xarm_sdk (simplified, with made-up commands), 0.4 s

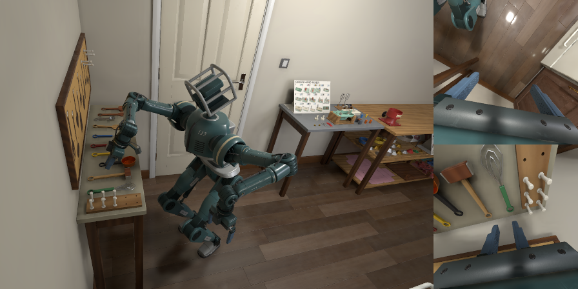R 572 -47 158, 41 -19 -89, 41 91 -1, 28. L 317 471 57, 0 0 -100, 0 100 0, 110. Base. Camera 907 923 961, -61 -58 -54, -75 64 15
right.set_servo_cartesian([572.4, -47.1, 158.2, -179.5, 26.7, 155.9])
right.set_gripper_position(218)
left.set_servo_cartesian([317.1, 471.2, 57.3, 179.9, 0.0, 180.0])
left.set_gripper_position(850)
base.move(0.0, 0.0, 0.0)

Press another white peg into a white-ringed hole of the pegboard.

right.set_servo_cartesian([587.1, 28.2, 104.4, -179.8, 15.5, 157.6])
left.set_servo_cartesian([317.3, 471.5, 57.7, 180.0, 0.0, 180.0])
base.move(0.1, 0.0, 0.0)
